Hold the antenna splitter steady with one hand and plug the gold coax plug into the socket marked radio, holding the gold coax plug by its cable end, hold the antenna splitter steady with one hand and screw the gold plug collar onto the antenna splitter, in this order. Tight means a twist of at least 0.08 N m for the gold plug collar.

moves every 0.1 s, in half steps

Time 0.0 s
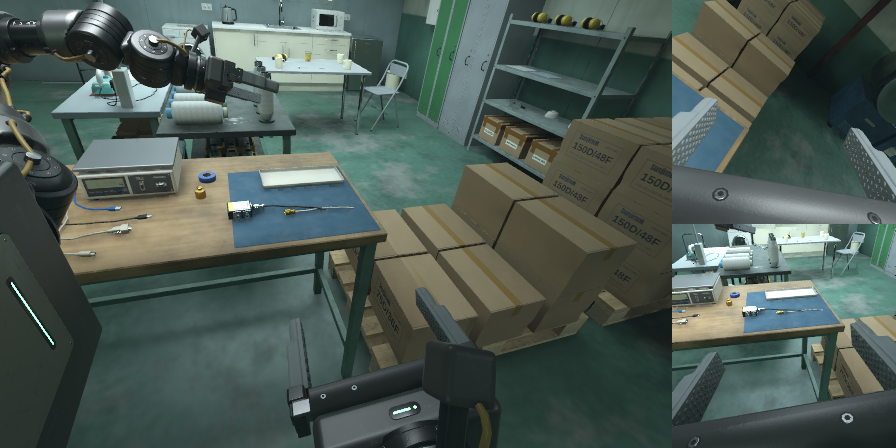C535 R510559302484518597596481520110e525583184 L468546436589529536545458421110e344528410

L500500500500500500474
L498506501501500502500
L492518506500502506500
L481538515502504515500
L468562524503506526500
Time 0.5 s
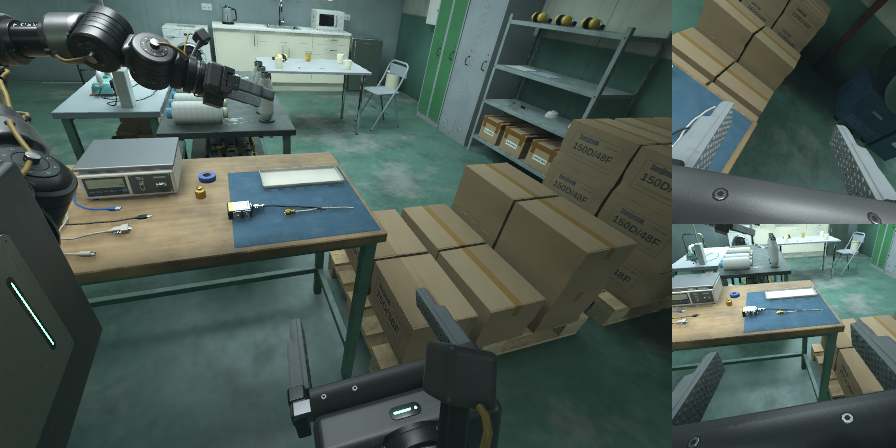C535 R510560302484518597596481520110e525583184 L466551438587535534547462420084e343528410

L458586532503508534500
L452602536504512538500
L450610538505514541500
L448612537503514540500
L448614537503514540500
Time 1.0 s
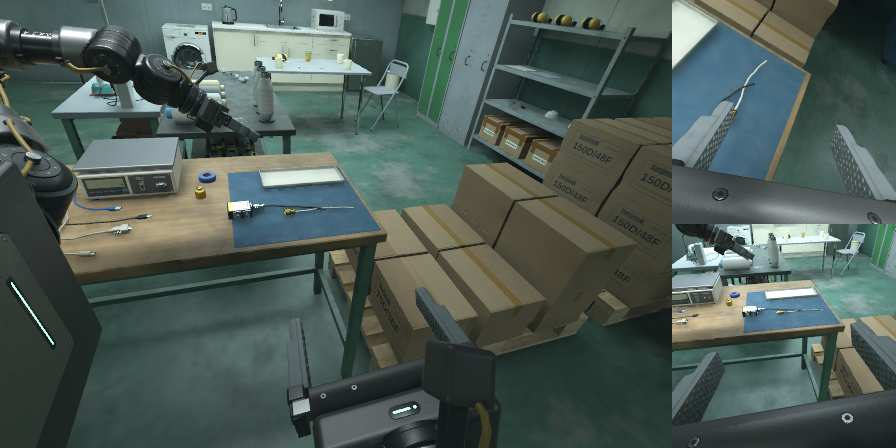C535 R510559302484518597596481520110e525583184 L454577447575560527547481414084e342528409

L450614536501514540500
L451614534502514538500
L453614534500516537500
L453614534498516535500
L453612532499516533500
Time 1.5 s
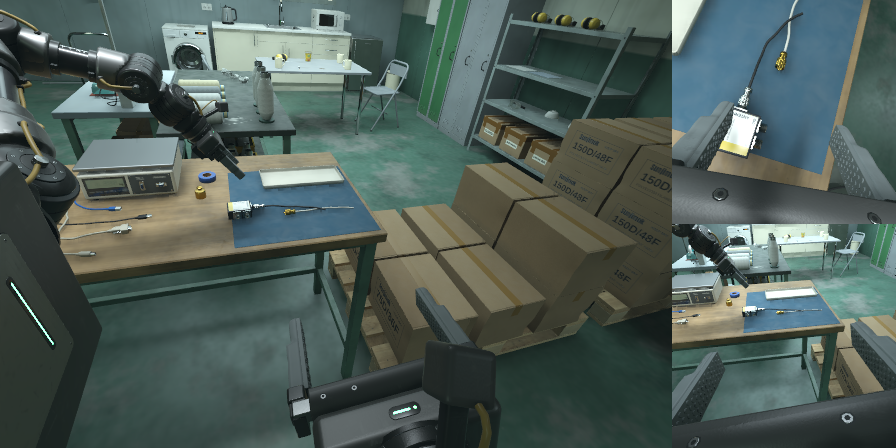C535 R510559302484518597596481520110e525583184 L442606455556581518538494408084e349528415

L454608530499516531500
L459596526498516529500
L469574520498512522500
L480548513498506514500
L488526507500502508500
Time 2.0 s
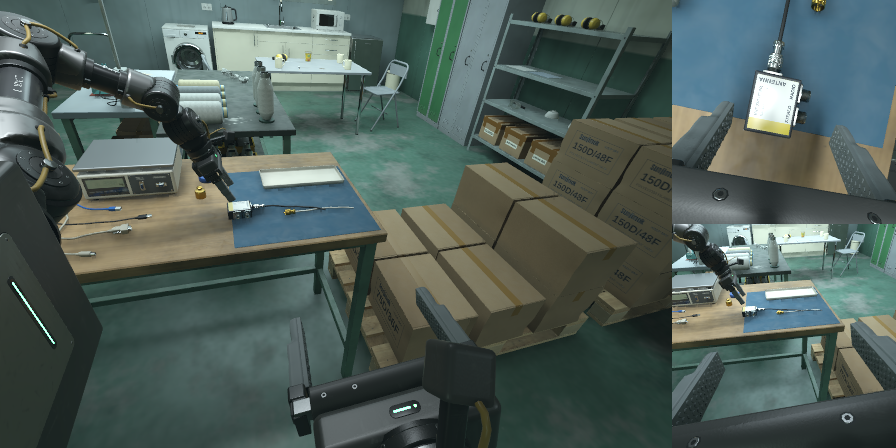C535 R510560302484518597596481520110e525583184 L434625461541590512529499404084e358533422

hold
hold
hold
hold
L507510504500500500490
L514522508
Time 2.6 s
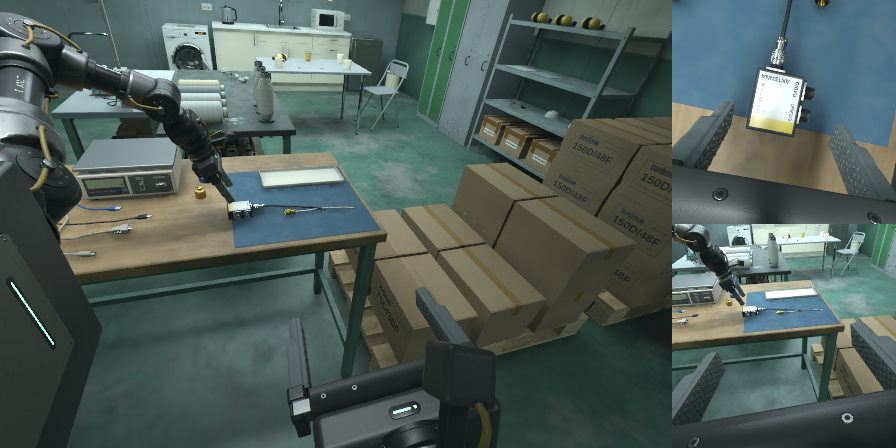C535 R510559302484518597596481520110e525583184 L434625461540591512529500404084e359533423

L525538515
L528548518500498500500
L525550515
L514546508
L507534504
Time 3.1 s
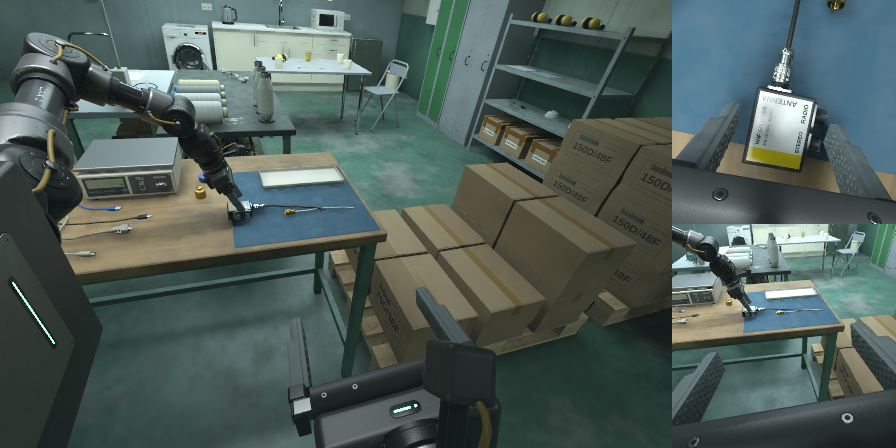C535 R510560302484518597596481520110e525583184 L440637464540591512530500405074e365541428

L504524501
L502512501
hold
hold
hold
hold
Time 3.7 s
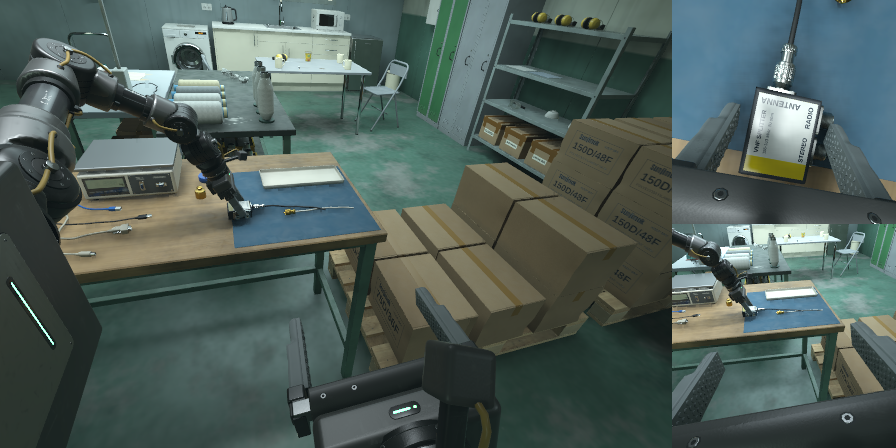C535 R510559302484518597596481520110e525583184 L440640465540591513530500405074e366543429

hold
L500500500500500500460
L500500500500500500460
L500500500500500500460
L501498498500500500460
L500498500500500500490
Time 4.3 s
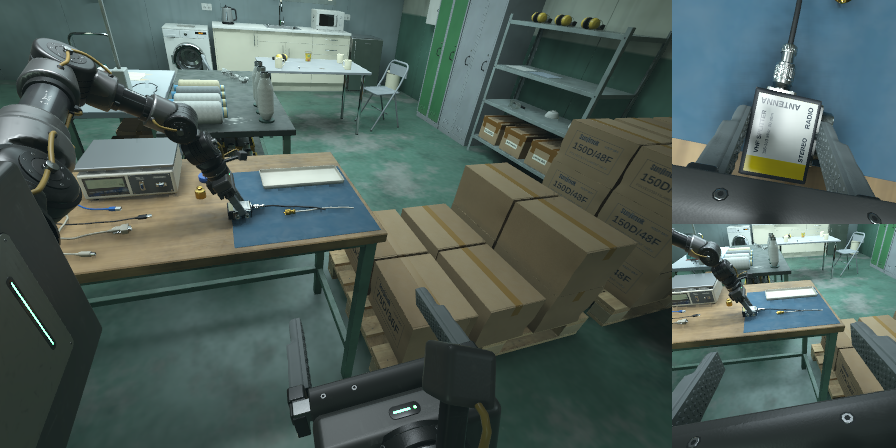C535 R510559302484518597596481520110e525583184 L440640465540591513530500405056e366543429

L500498500500500500490
L500500500500500500490
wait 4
Le494506498
Le492518500
Le486522498
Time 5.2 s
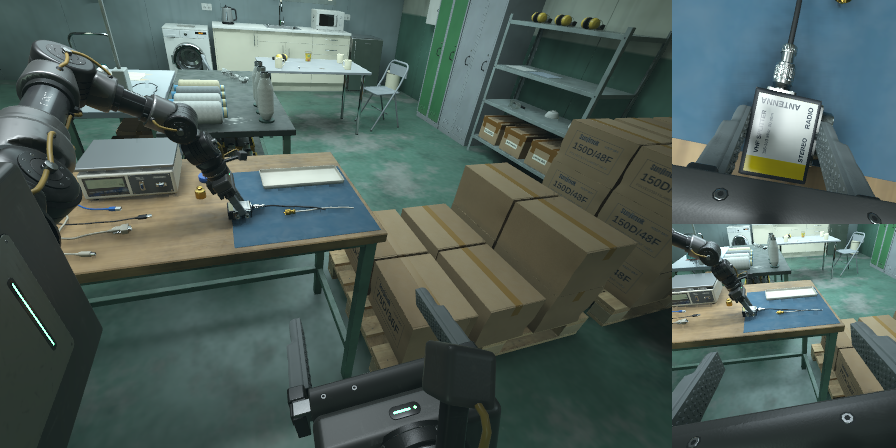C535 R510560302484518597596481520110e525583184 L440640465540591513530500405056e366545429

Le486522498
Le488526499
hold
Le490524499
R500500500500500500460 L498498499
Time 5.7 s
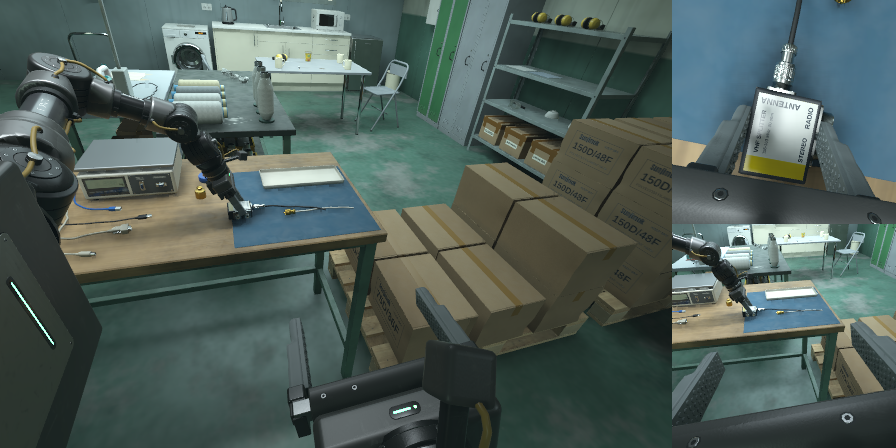C535 R510559302484518597596481520110e525583184 L440640465540591513530500405056e363550429

R500506506500506506460 L500492500e490518497
R504516516499512516460 L500484500
R509536534502524536460 L502466499
R515554550503536555468 L503448497
R517578565507548571500 L511436484501498498500
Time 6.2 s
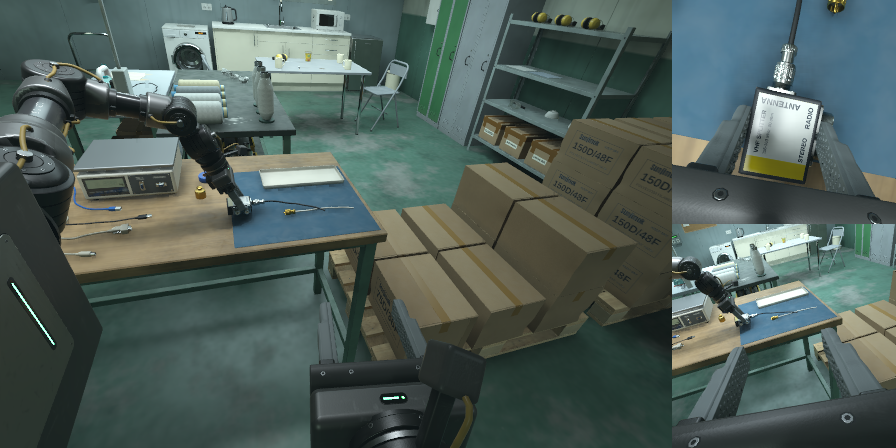C535 R511564307492516598600497509063e525590189 L440636465540591513530500405056e361551428

R521588573513554579500 L521432471499494498500
R520598574520554583500 L540436447497490497500
R521600573525552580500 L558442429495488496500
R519604570530548577500 L568450413493488494500
R519606566533546574500 L572456408493486494500
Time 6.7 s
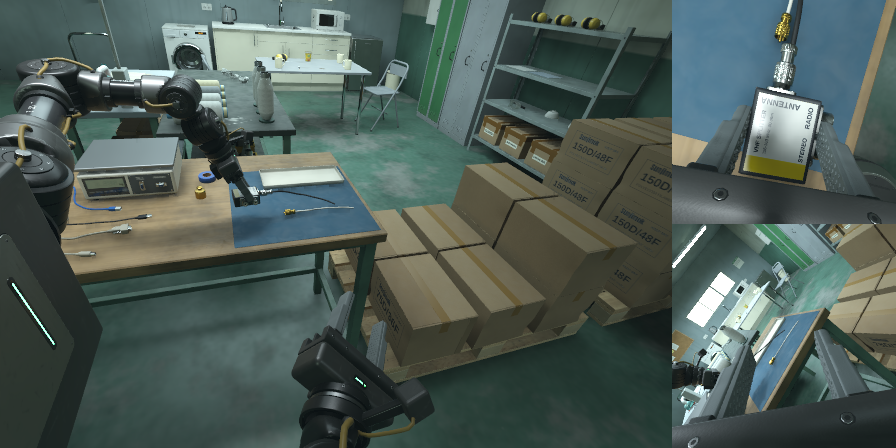C535 R517589327529506595571566474052e507627211 L451619451542590514538496407056e363551429

R517602557534542564500 L573460404493484494500
R516592546532538555500 L575464405493484494500
R512566530523528536500 L559472425495488496500
R509534513512516518500 L538484453496494499500
R506512502505506505500 L522492473496496499500
